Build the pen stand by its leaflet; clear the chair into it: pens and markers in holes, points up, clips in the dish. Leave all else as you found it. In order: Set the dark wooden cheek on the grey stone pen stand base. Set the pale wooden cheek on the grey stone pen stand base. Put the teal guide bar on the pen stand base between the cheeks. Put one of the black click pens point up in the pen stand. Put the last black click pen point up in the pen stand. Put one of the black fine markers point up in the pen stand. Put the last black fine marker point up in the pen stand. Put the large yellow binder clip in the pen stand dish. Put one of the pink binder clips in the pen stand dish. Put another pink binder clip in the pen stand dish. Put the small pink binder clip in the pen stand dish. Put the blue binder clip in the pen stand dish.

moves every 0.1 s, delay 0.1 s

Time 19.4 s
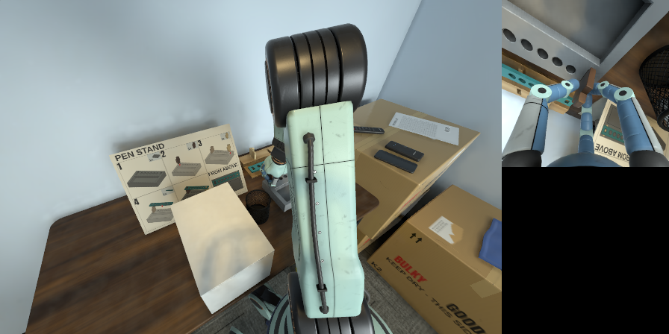C543 R522640389487595528416504447019t500478647i511510645m488510646e520519311 E442542

Rt500499500m493502501
Ri504501501
Ri502500500
hold
hold
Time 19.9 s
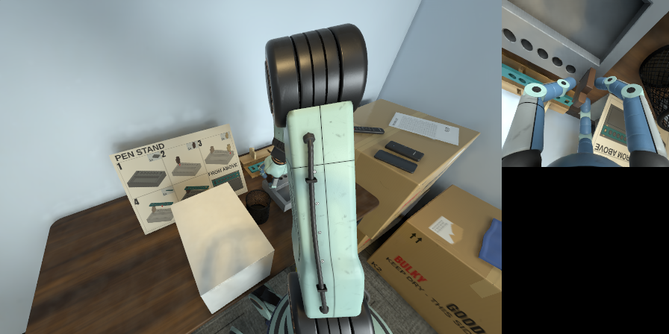C543 R522640389487595528416505447034t500475646i521513647m479512646e520519311 E442542

R500494500
R500484500
R498474502
R496467505499500501500
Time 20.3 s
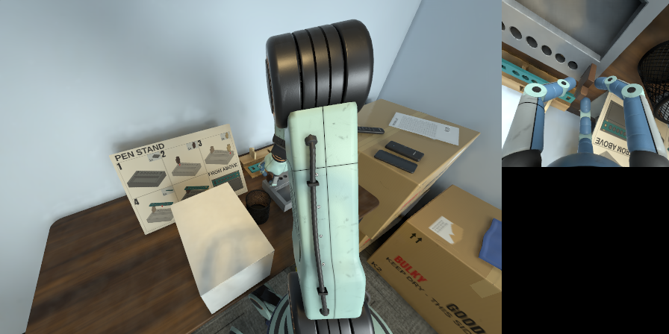C543 R522635389487595528416505447034t500475646i521512646m479512646e520518309 E442542

R490470514497500501500
R482482525494500501500
R478491536493500501500
R482497541494500500500
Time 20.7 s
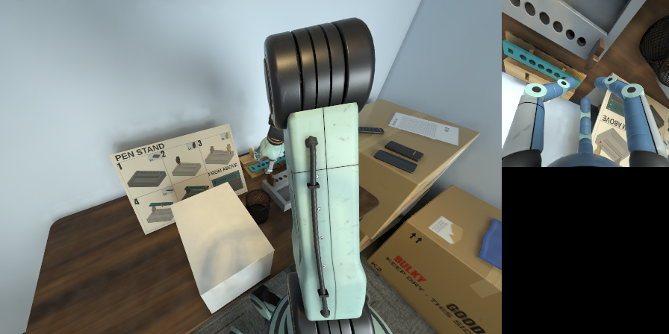C543 R516625397486597522415500447034t500475646i521512646m479512646e520517308 E442542

R487499543495501499500
R489503542496502498500
R489504541497501498500
R488502538499501499500
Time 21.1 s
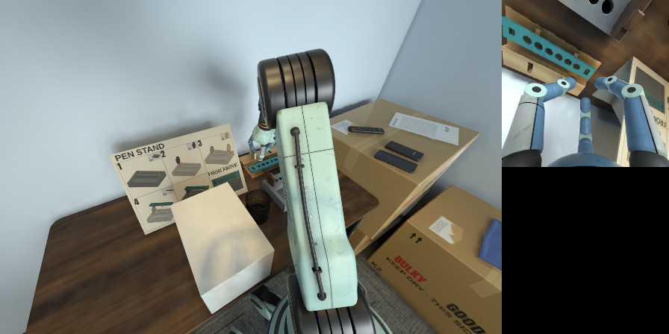C543 R510625414489598515415498448034t500475646i521512646m479512646e519527324 E442542

R489498535500501499500
R490494532
R491492529
R492492525
